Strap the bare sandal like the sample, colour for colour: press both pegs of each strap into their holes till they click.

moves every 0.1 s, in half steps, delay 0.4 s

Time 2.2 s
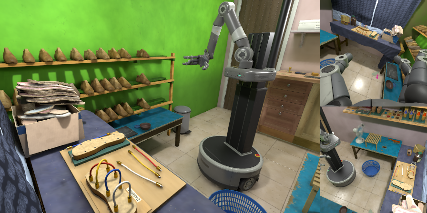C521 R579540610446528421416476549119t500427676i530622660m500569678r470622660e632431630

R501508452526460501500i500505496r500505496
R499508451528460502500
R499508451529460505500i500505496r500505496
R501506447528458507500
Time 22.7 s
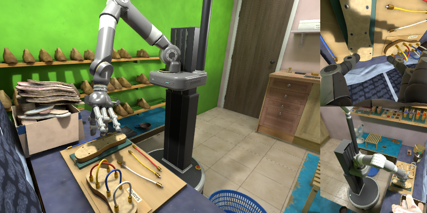C521 R437590409501589454566465433071t500452673i530625657m500546675r470622660e446451501

R584498480500550452500t500500497
R584500480503548452500t500501499m500499500
R585502479503546452500t500501503i500498502m500494498r500502498
R584510480505546451500t500499502i500499500m500500499r500504496
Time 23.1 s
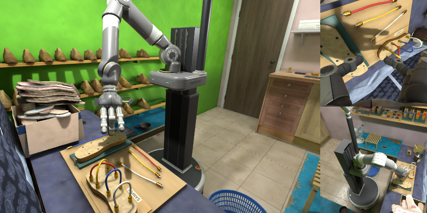C521 R454589405510587451527450417053t500461663i530625657m500537665r470621660e447450498

R581516480506546449500t500500501m500500499r500504496
R579530481507544451500t500500497i500501499m500503500
R576544481509540455500i500503497
R566560485510532462500i500503497
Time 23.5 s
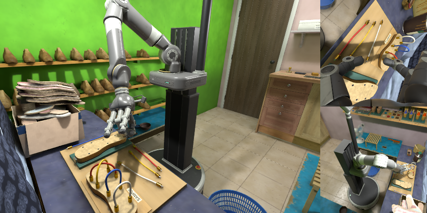C521 R473589400521582447475452416049t500462661i530625657m500534662r470621661e444454496

R550568488506524471500i500505496
R532558494503514482500i500503497
R517538498501506492500
R507518499i500504496
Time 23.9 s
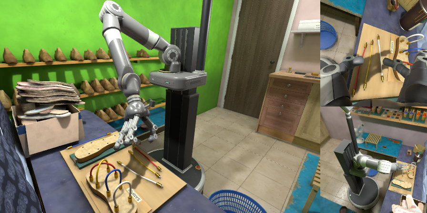C521 R491595395532576443434474430049t500462660i530621660m500535661r470620661e437468490

Ri500503497
R498500501i500503497
Ri500503497
Ri500503497
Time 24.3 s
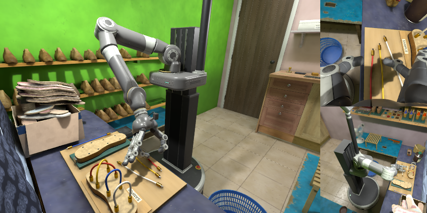C521 R499607393536572441422488438050t500462659i530620661m500535661r470620661e430485486

Ri500503497
Ri500506494
hold
Rt500504499m500496499
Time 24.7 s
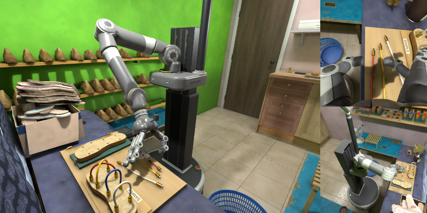C521 R499608393536572441422488438050t500462659i530618663m500535661r470620661e430486486

R502506496503500503500t500505499m500495499
R505514490507500505500
R507526483508500506500m500494499
R504534480508502506500t500502500m500495500
R504534486507500505500t500507500m500495500
R503526492503500503500t500506500m500495500
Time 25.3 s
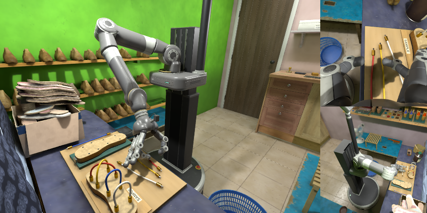C521 R499609393535573442423488438043t500465658i530619662m500532660r470620661e431486484

R500518497m500495500
R499508498t500503500m500495500
Rt500503500m500495500
R499504498t500503500m500495500
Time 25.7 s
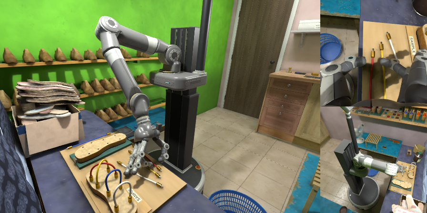C521 R500616390532578446423488437033t500470658i530619662m500526660r470620661e437485474

Rt500503500m500495500
Rt500504500m500495500
Rt500504500m500495500
Rt500504500m500495500
